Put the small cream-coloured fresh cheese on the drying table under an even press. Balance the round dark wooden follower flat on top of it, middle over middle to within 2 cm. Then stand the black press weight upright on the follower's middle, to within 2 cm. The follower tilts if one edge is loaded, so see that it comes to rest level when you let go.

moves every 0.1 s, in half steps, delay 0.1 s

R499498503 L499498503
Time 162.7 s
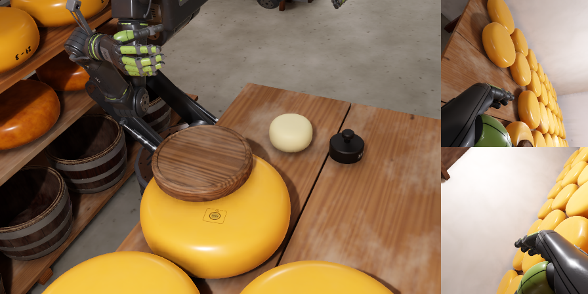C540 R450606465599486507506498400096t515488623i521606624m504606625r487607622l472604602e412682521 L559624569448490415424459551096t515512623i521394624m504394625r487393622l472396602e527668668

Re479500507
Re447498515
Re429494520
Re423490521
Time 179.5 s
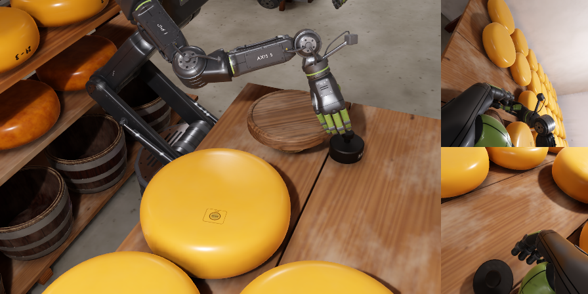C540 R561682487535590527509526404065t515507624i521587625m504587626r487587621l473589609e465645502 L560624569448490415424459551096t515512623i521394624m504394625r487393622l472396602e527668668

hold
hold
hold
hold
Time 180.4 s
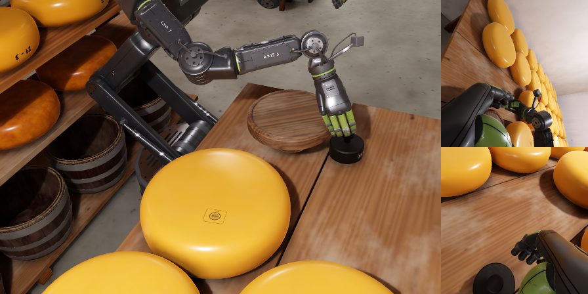C540 R562684487534591526510524403065t515507624i521587625m504587626r487587621l473589609e466644503 L559624569448490415424459551096t515512623i521394624m504394625r487393622l472396602e527668668

hold
R499500503t500502500i500499500m500499500r500499500
R503516505500496500500t500506500i500495500m500495500r500495500l500496500
R507534510501494502500
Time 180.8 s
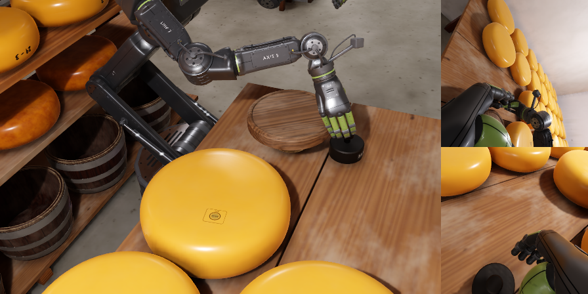C540 R562686487533591526511524404062t515508624i521586625m504586626r487586621l473588609e467645504 L559624569448490415424459551096t515512623i521394624m504394625r487393622l472396602e527668668

R509542513499496503500t500505500i500495500m500495500r500495500l500496500
R510542515499496503500t500504500i500498500m500499500l499498500
R508538511t501512499i499494499m500497499
R510530510500498500500t500504500i500497500
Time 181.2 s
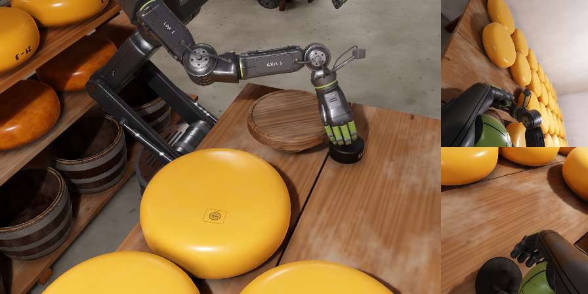C540 R564695489531591528513525404050t515515624i521580625m504582625r488581621l472583610e469648508 L559624569448490415424459551096t515512623i521394624m504394625r487393622l472396602e527668668

R507528510t500498500i500499500m500499500
R507526510i500502500
R506522508i500502500
R504516507
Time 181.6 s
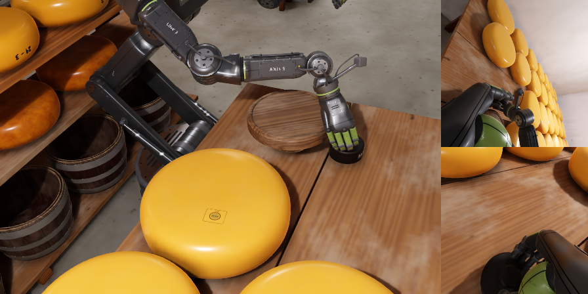C540 R566701491530591528513525404051t515514624i521580625m504581625r488581621l472583610e471649511 L559624569448490415424459551096t515512623i521394624m504394625r487393622l472396602e527668668

R503508505
hold
Rr500501501
Rr500502501
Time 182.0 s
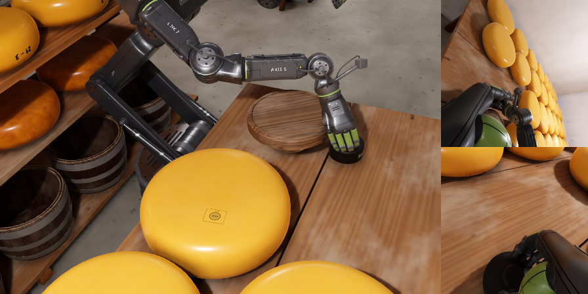C540 R567702491530591527513524404052t515514624i521580625m504581625r488579621l472583610e472649512 L559624569448490415424459551096t515512623i521394624m504394625r487393622l472396602e527668668

R497504504t500505500i500495500m500495500r500496501l500496500
Rr500496501
Ri500495500m500495500
Rt500504500i500495500m500495500r499496500l500496500
Rt500504500i500495500m500495500r499496500
